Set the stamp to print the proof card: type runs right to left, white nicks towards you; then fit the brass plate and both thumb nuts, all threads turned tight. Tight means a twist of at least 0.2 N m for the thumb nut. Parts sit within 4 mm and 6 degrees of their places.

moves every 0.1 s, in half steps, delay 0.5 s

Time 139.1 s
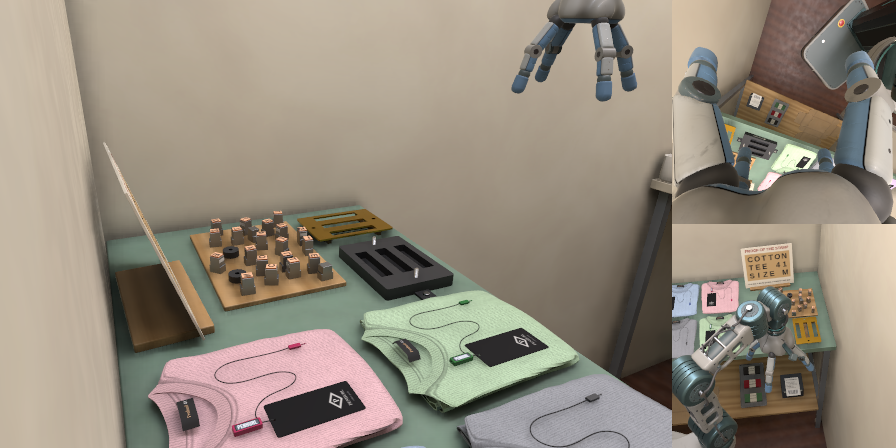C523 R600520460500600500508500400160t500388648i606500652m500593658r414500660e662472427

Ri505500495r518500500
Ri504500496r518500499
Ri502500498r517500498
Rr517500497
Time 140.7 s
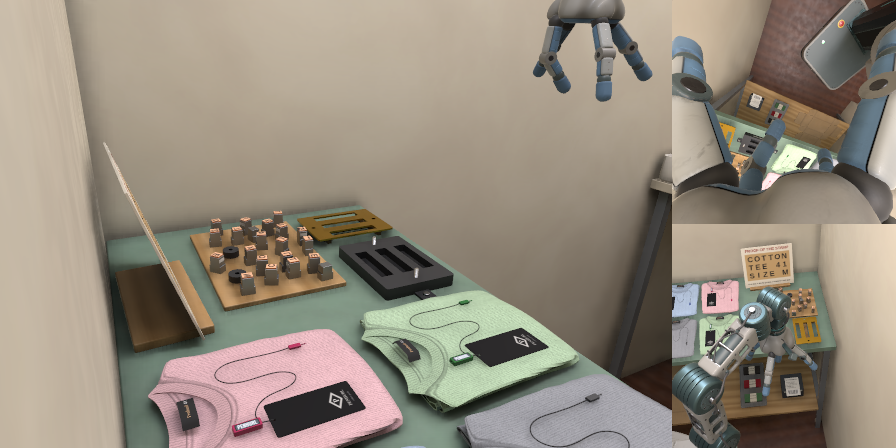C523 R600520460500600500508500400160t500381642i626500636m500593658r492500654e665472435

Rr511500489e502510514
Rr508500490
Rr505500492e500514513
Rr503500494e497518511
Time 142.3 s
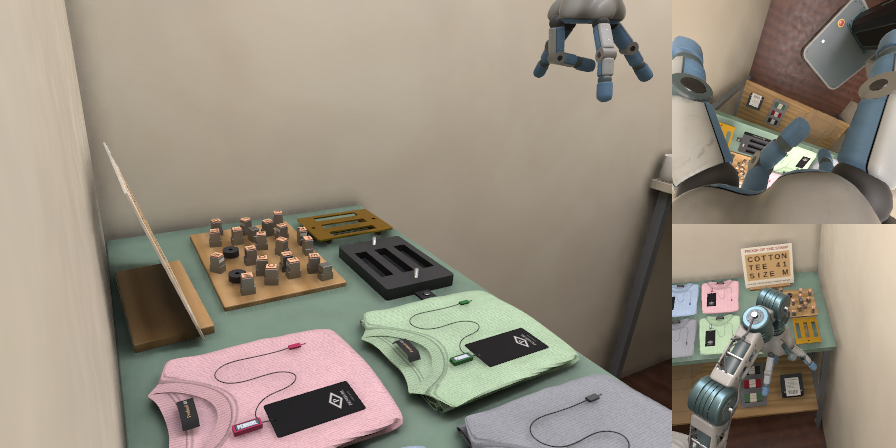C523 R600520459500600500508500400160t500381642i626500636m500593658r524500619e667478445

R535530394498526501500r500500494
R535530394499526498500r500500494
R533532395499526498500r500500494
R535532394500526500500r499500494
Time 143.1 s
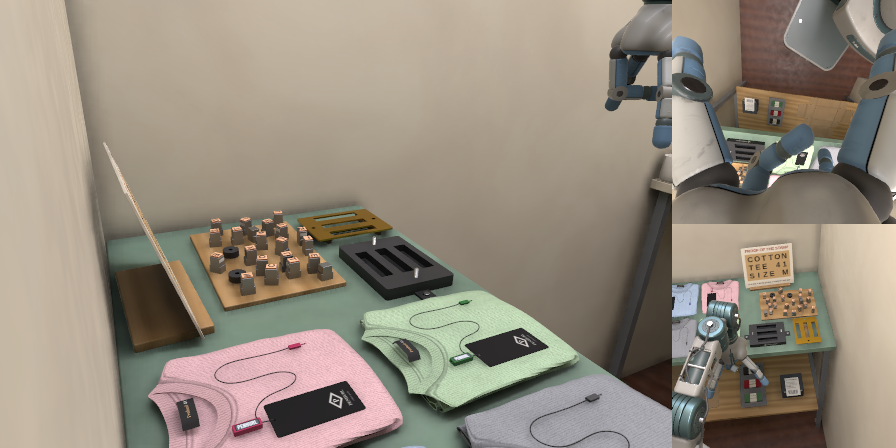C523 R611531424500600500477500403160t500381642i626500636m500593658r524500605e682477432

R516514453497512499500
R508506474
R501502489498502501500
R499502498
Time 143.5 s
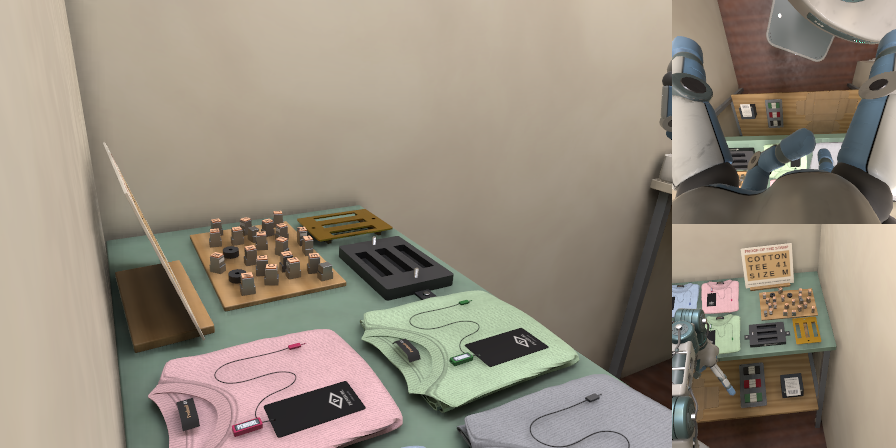C523 R619537402499600501460501408160t500381642i626500636m500593658r524500599e686475428

hold
hold
B500500499
B501500494
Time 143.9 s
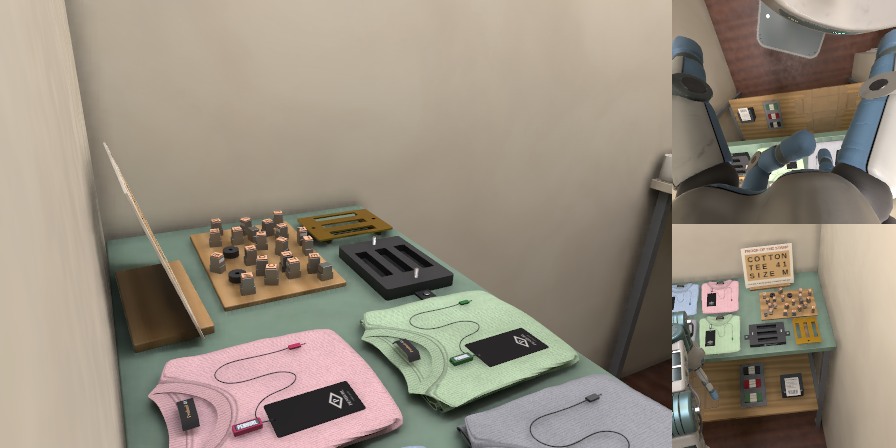C523 R622540393500600500453500412160t500381642i626500636m500593658r523500598e684473430

B503500486
B506500478
B507500471
B509500464
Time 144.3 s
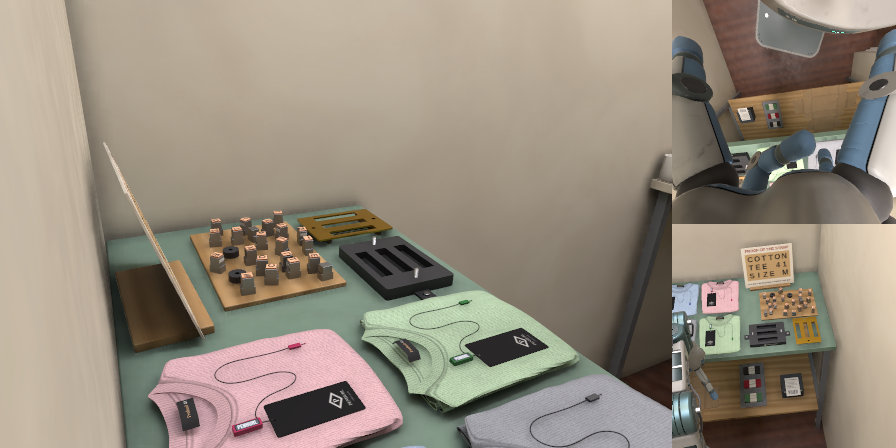C523 R622540393499600500453500412160t500381642i626500636m500593658r523500598e684473430

B510500457
B512499450
R501500502 B513499444
B514499440
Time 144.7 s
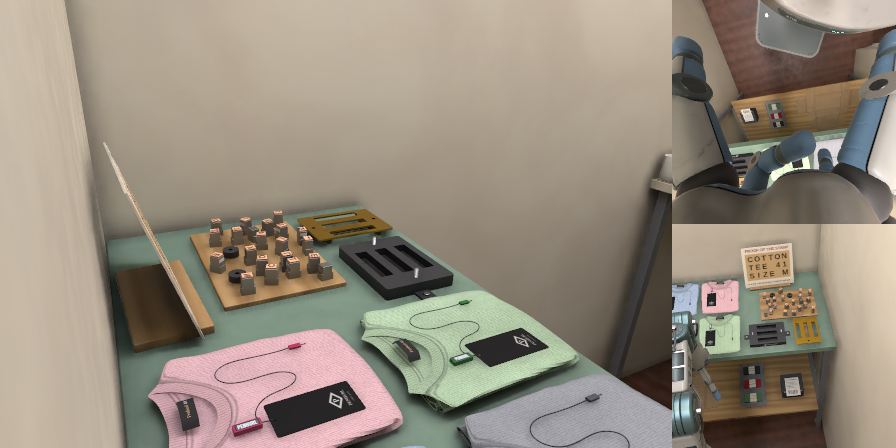C523 R620540397499600500449500414160t500381642i626500636m500593658r523500598e684473431

B516499436
B517499431
R498500501 B518499426
B518499423
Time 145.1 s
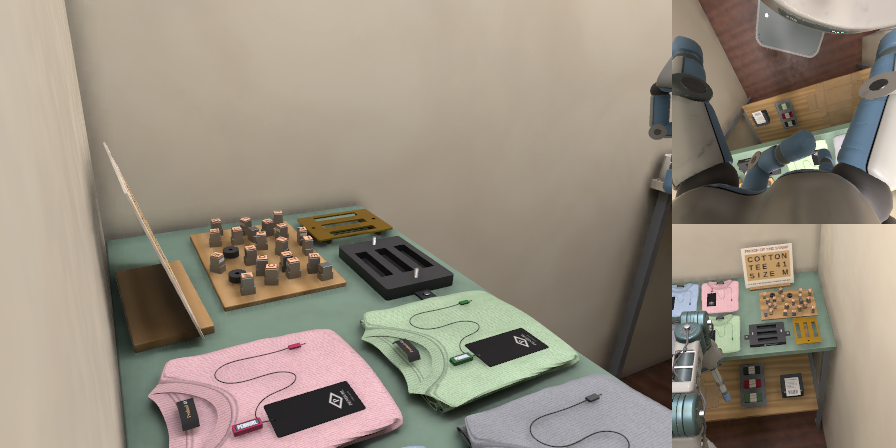C523 R616540408499600500437500422160t500381642i626500636m500593658r523500598e684473432

B519498420
B520498418
B520498417
B520498418
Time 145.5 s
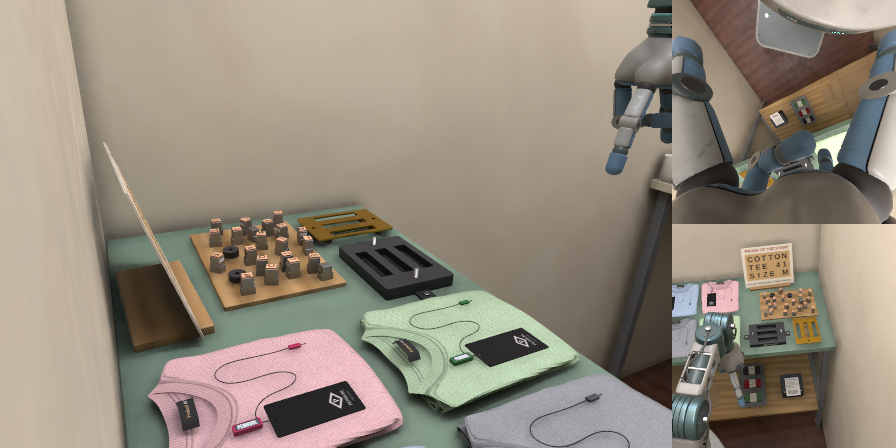C523 R612540425500600500423500436160t500381642i626500636m500593658r523500598e684473435

B520498417
B520498418
B520498419
B519498422
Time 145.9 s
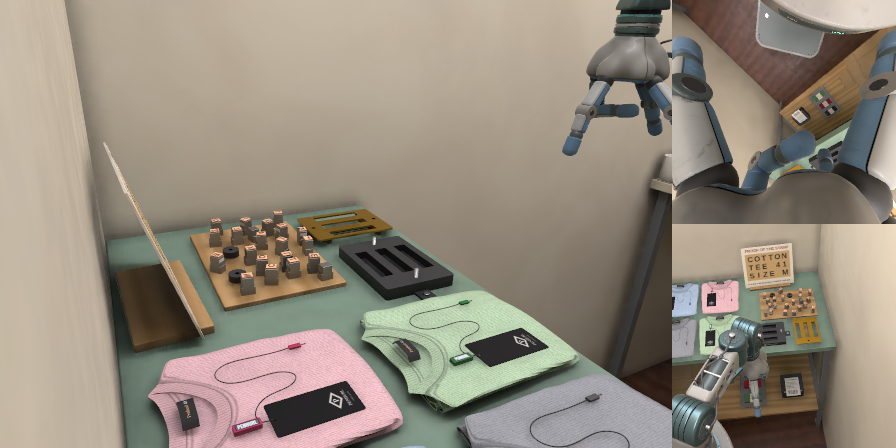C523 R613540447499600500410500457160t500381642i626500636m500593658r523500598e685473439

B518498425
B517498428
B517498431
B516499436
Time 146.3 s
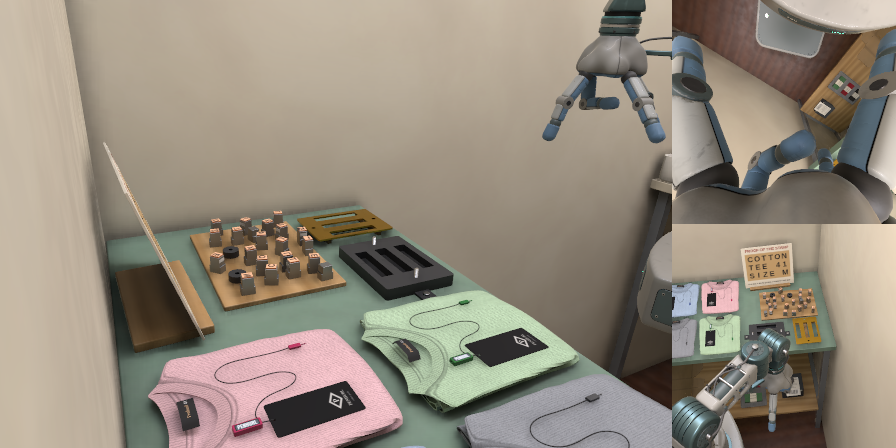C523 R619540468500600500402500481160t500381642i626500636m500593658r523500598e686473442

B514499442
B512499447
B511499452
B510499458
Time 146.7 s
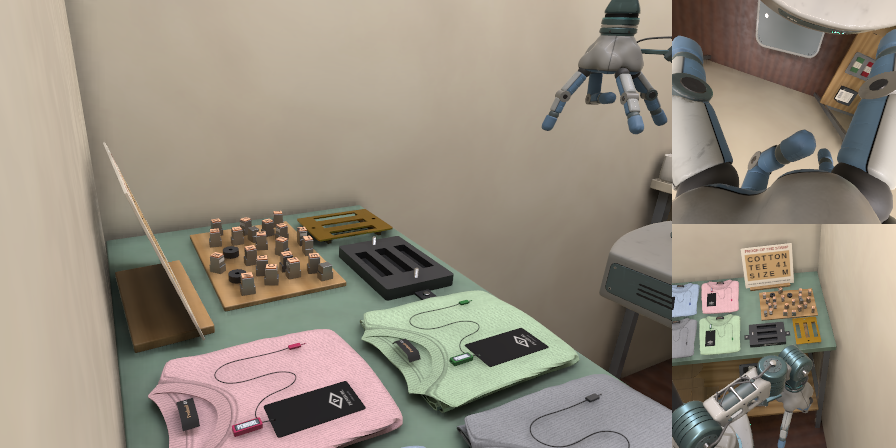C523 R628540485500600500400500504160t500381642i626500636m500593658r523500598e688473445

B508499465
B507499472
B505499480
R498500500 B503499487
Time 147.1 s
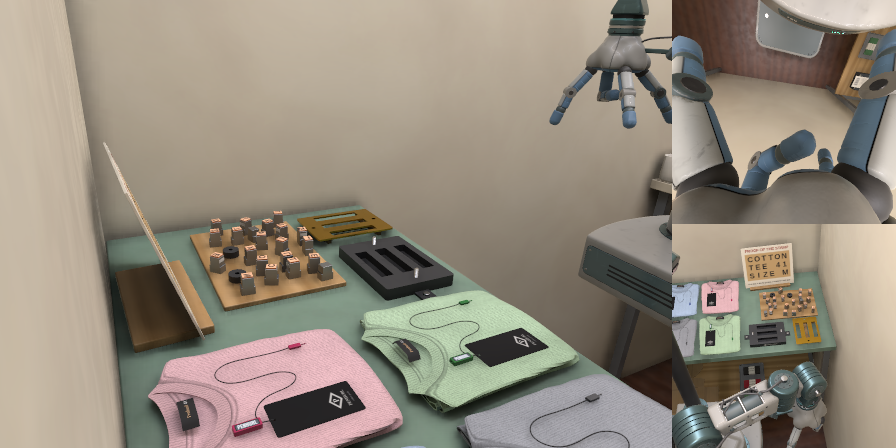C523 R638540497500600500402500521160t500381642i626500636m500593658r523500598e691473447

hold
B501499501
B502499508
B503499516
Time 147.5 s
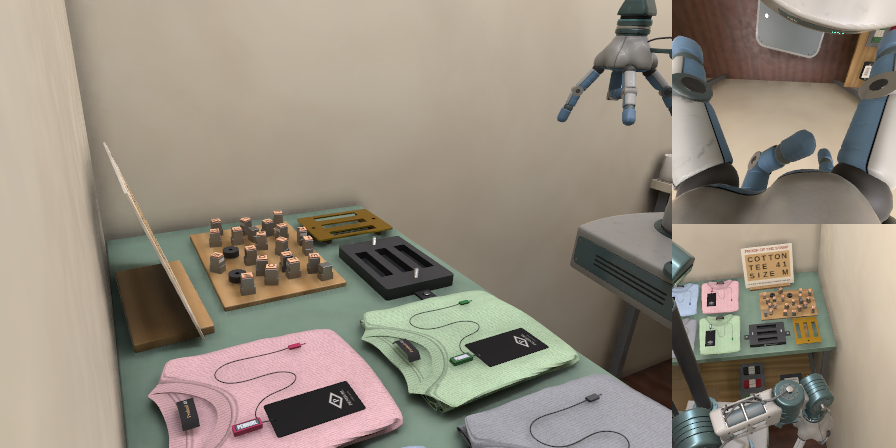C523 R645540502500600500405499531160t500381642i626500636m500593658r523500598e692473447

B505499525
R498500500 B507499533
B509500540
B510500546
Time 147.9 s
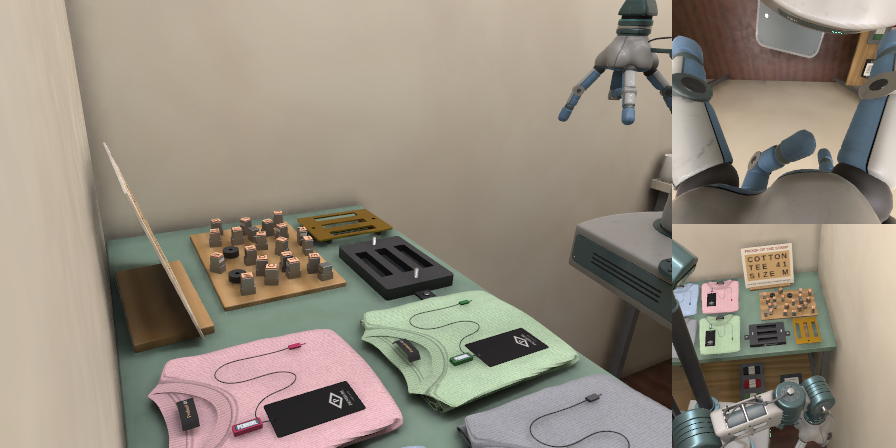C523 R645540503500600500405499532160t500381642i626500636m500593658r523500598e692473448

B511500552
B513500558
B514500564
R498500500 B515500570
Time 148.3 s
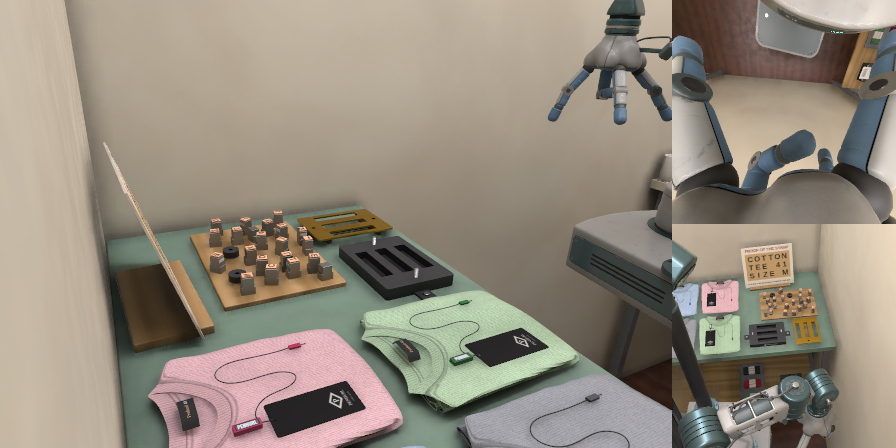C523 R639540504500600500403499524160t500381642i626500636m500593658r523500598e690473452

B516501576
B517501580
B518501584
B519501586
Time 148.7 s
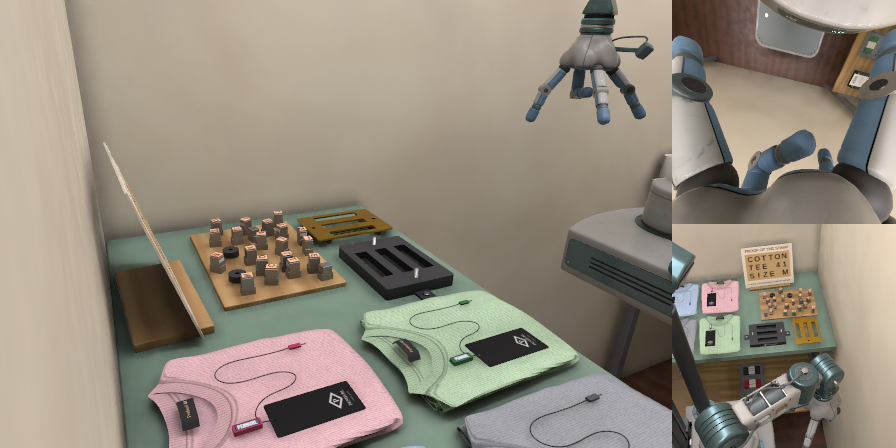C523 R626540504500600500400499510160t500381642i626500636m500593658r523500598e685473459

B520501589
B520501591
B520502592
B520502593
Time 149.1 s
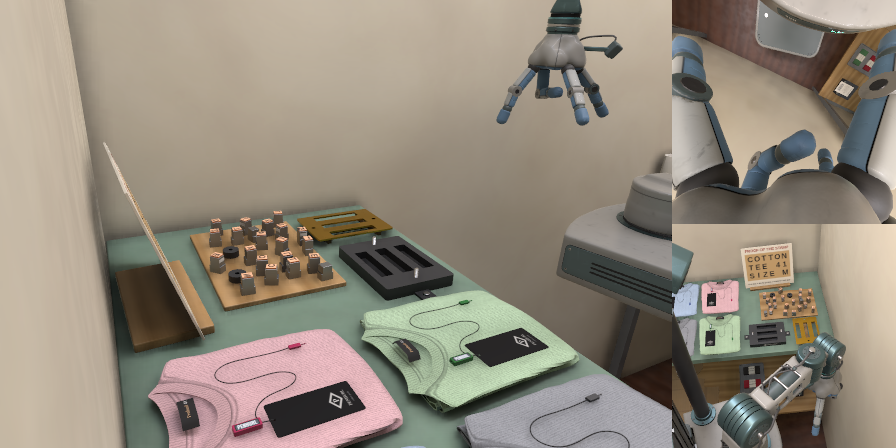C523 R608540500500600500401500489160t500381642i626500636m500593658r523500598e675473469

B520502591
B520502590
B519502588
B519502585
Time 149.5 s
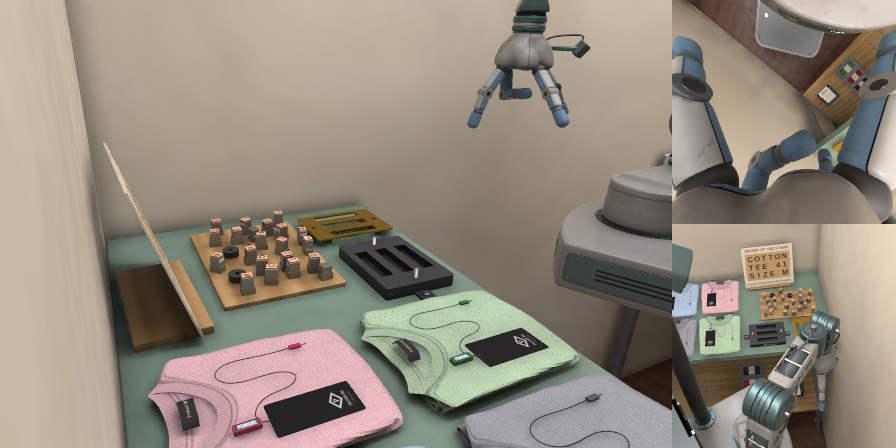C523 R588540492499600500407500465160t500381642i626500636m500593658r523500598e661473478

B518502581
B517502578
B517502574
B516502568
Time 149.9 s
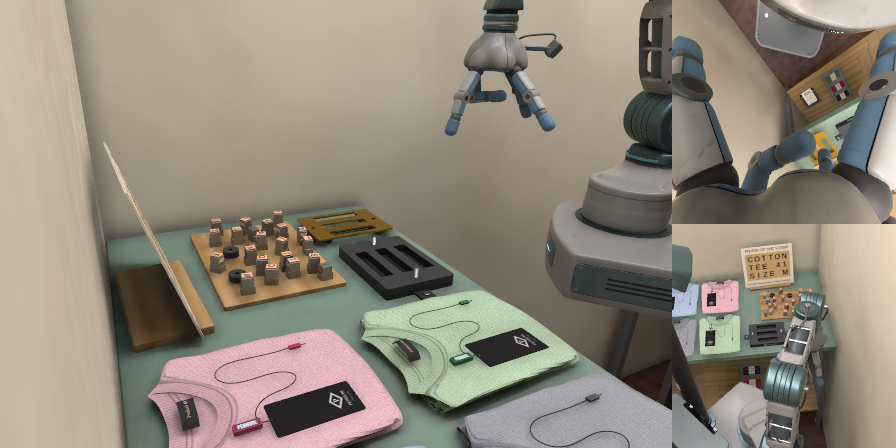C523 R571540477499600500419500442160t500381642i626500636m500593658r523500598e645473483

B514502563
B513501557
B512501550
B511501544
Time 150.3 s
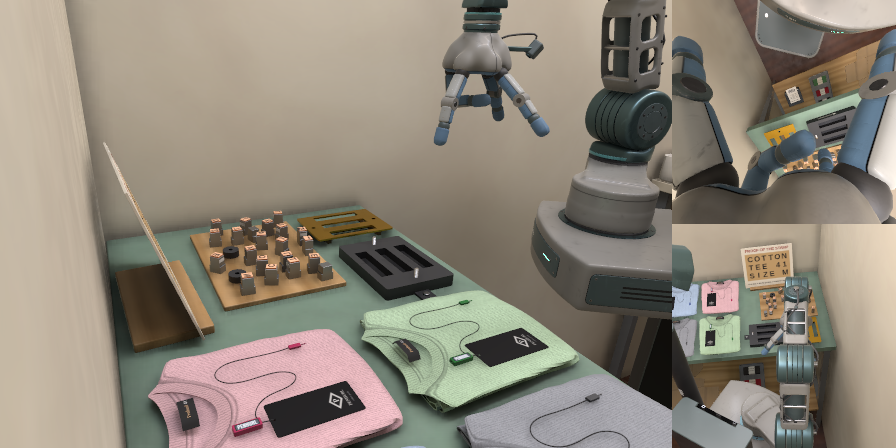C523 R559540461500600500435500424160t500381642i626500636m500593658r523500598e629473484

B509501538
R501500502 B507501530
B505501523
B504501516
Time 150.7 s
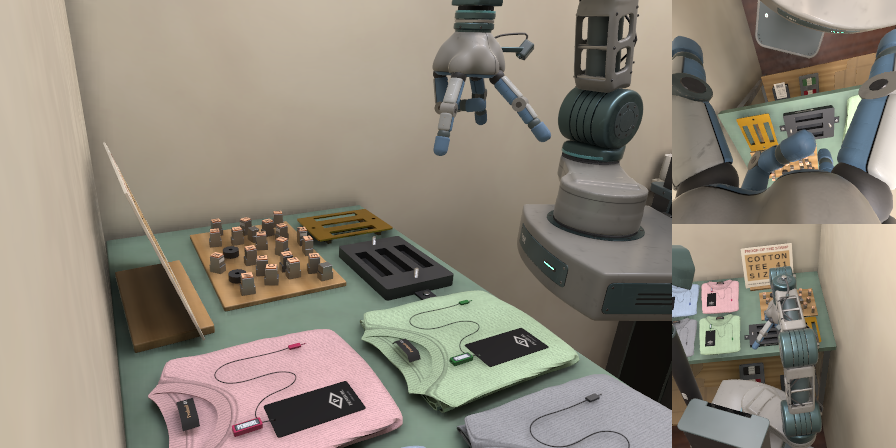C523 R552540447499600500450500414160t500381642i626500636m500593658r523500598e616473482

B502501510
hold
hold
hold
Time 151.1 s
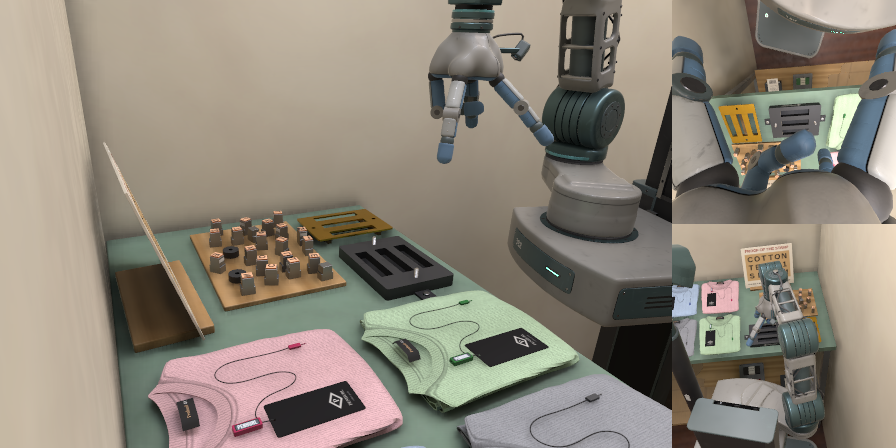C523 R549540438500600500459500409160t500381642i626500636m500593658r523500598e609473479

hold
R484500493 B500500500
R462500484500498500500e452504494
R423500468500496500500e409506485
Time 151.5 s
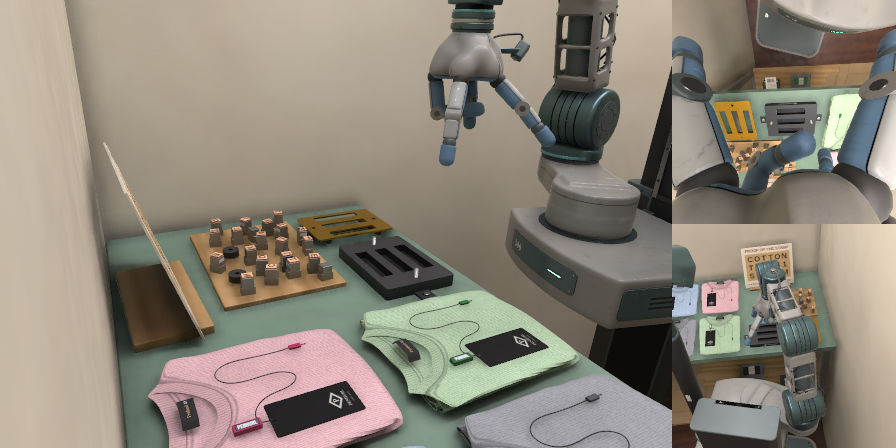C523 R549540436500600500462500408160t500381642i626500636m500593658r523500598e607473479

R398500455500494500500e385508472
R411502458502494500500e403508468
R444502471
R477498489
R493498497
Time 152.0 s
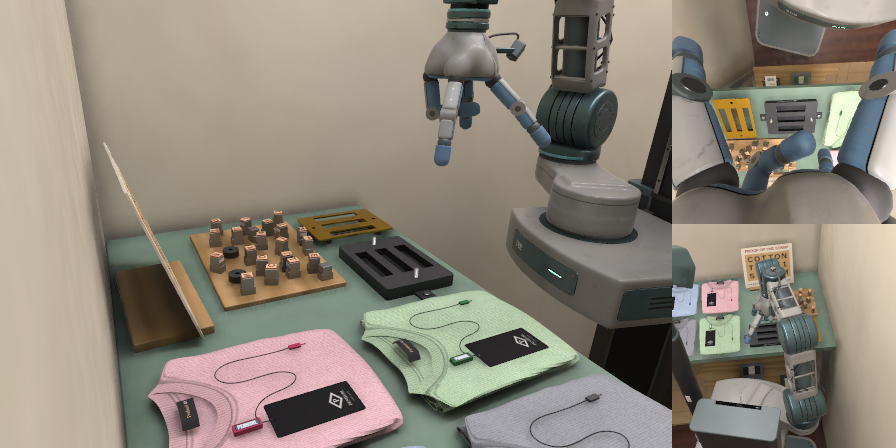C523 R545540434500600500462500407160t500381642i626500636m500593658r523500598e603474478

hold
hold
hold
hold
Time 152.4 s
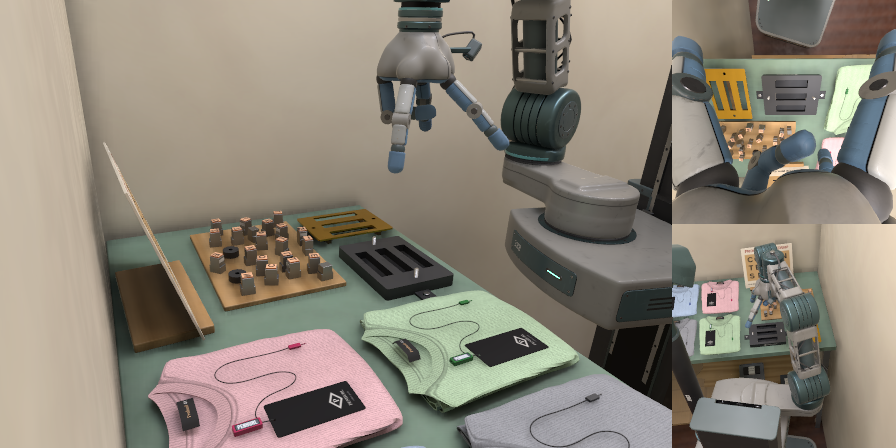C523 R528540427501600501465501406160t500381642i626500636m500593658r523500598e583476472

hold
R490504500
R475508497
R452516494
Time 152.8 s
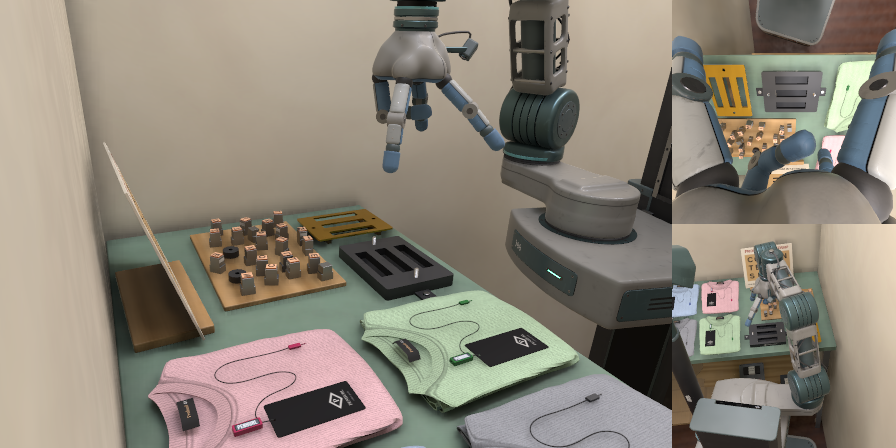C523 R527540426500600501465501406160t500381642i626500636m500593658r523500598e582476472

R431522493
R412528493498500500500
R402532491
R397534490
R395534488
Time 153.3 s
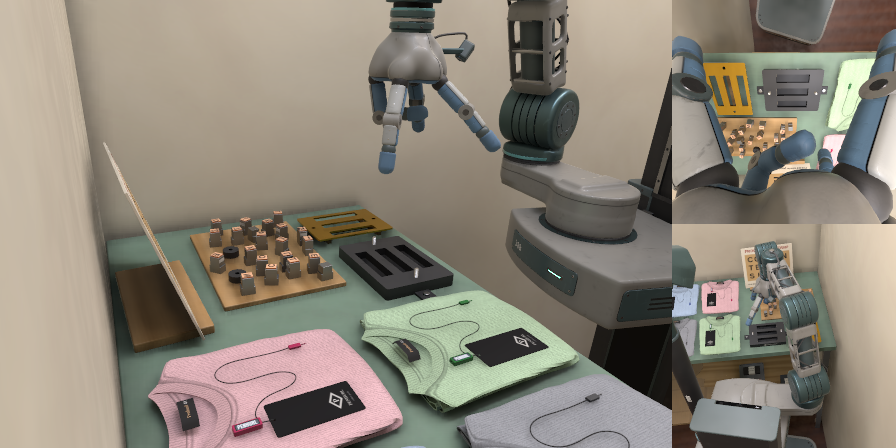C523 R525541426500600500465500406160t500381642i626500636m500593658r523500598e581476471

R395534490e412546464
R395534490e412554464
R395534490e414550464
R397532488e414548462
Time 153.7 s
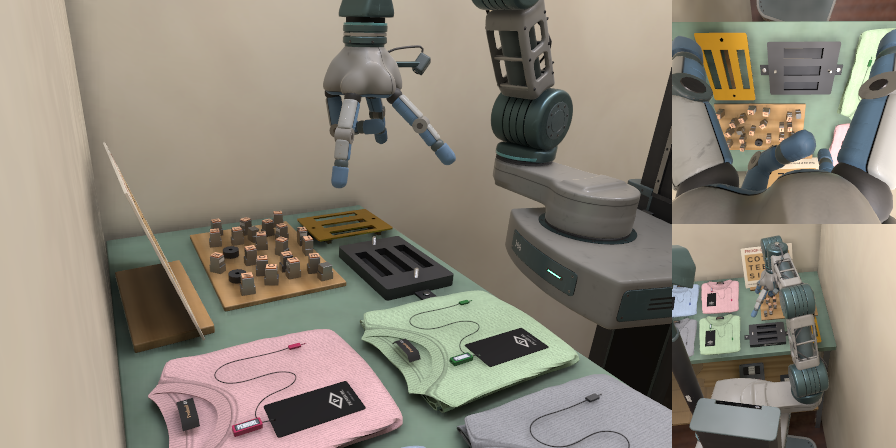C523 R508546425500600500465500406160t500381642i626500636m500593658r523500598e567481465

R405530488
R420524491
R443518494
R464510496
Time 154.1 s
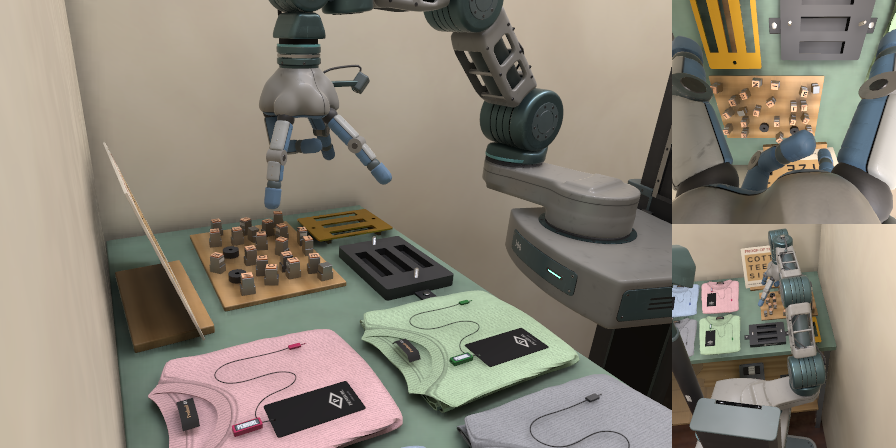C523 R486553423501600500465500406160t500381642i626500636m500593658r523500598e548490458

R483502498
hold
hold
hold
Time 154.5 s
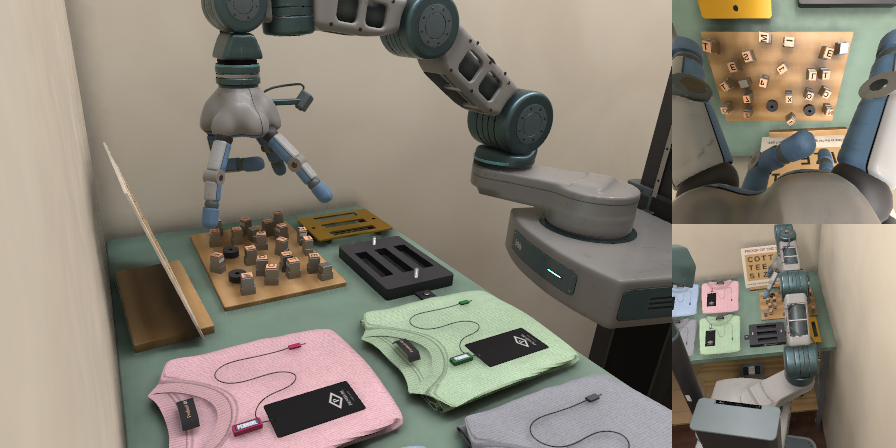C523 R466560421501600500466500406160t500381642i626500636m500593658r523500598e531500451

R500500500500498500500
hold
hold
Rt500507505m500502498
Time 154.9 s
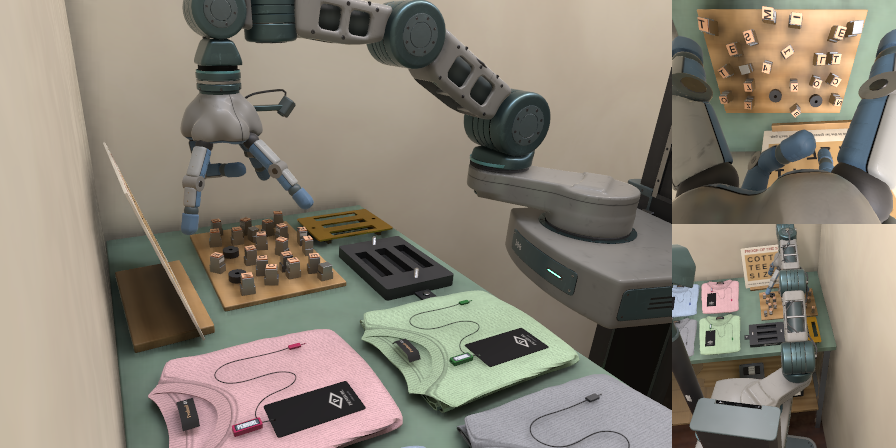C523 R461561420500600500465500406160t500381642i626500636m500593658r523500598e527502449

Rt500523514m500492502
Rt500522512m500483505
Rt500529513m500483505
Rt500530509m500483504
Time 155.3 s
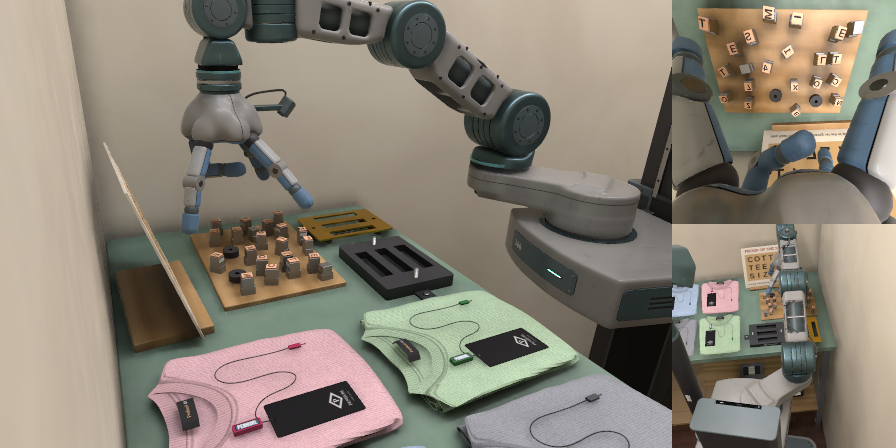C523 R461561420500600500466500406160t500381642i626500636m500593658r523500598e527502449

Rt500530507m500483503
Rt500531504m500483502
Rt500531501m500483502
Rt500530498m500483501
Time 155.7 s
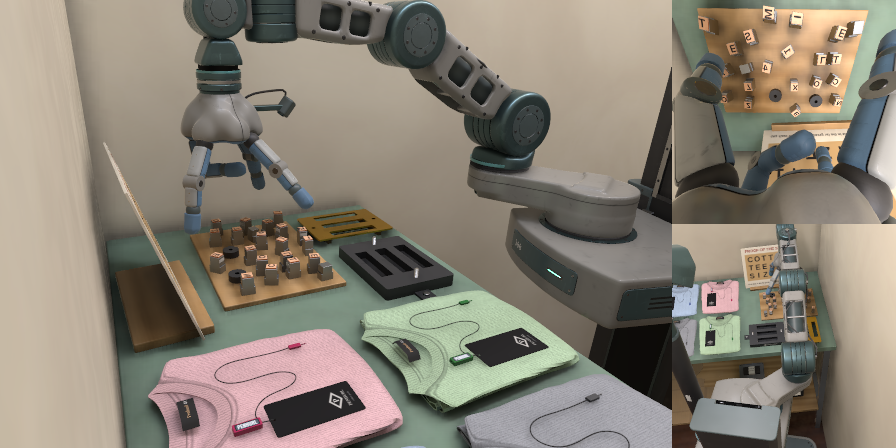C523 R461561420500600500466500406160t500402655i626500636m500584660r523500598e527502449

Rt500529496m500483500
Rt500525495m500483499
Rt500518496m500483498
R502500500500498500500m500483497
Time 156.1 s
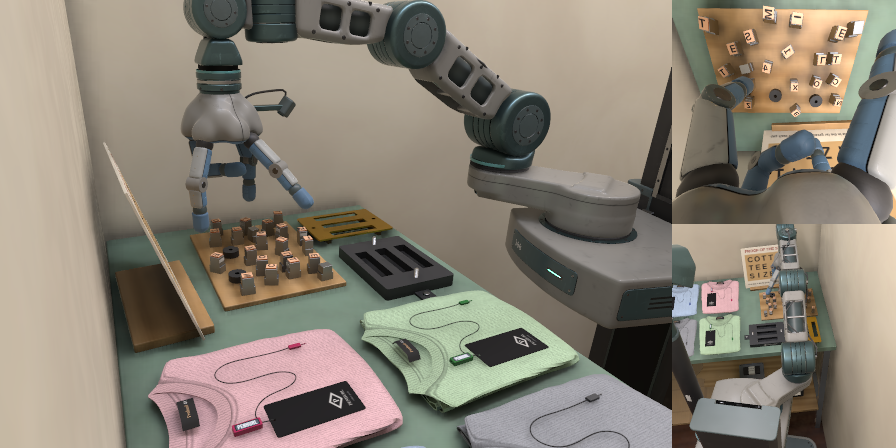C523 R461561420500600500466500406107t500439663i626500636m500565664r523500598e527502449

R505496497500484500500m500483497e497504505
R510494492500462500500m500484496
R519502484500430500500m500487496
R527512474500402500500
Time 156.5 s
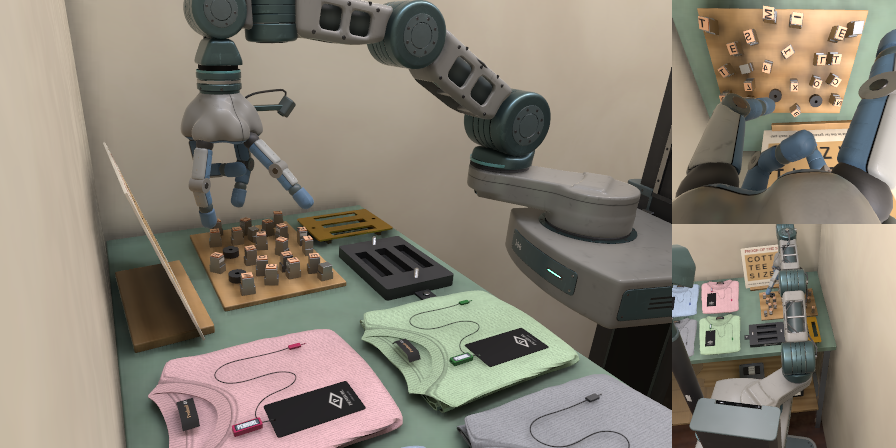C523 R461561420500600500466500406053t500474659i626500636m500546664r523500598e527502449

R535518466498390500500m500495498
R541524462498388500500
R543530462500388498500
R543532462500388498500
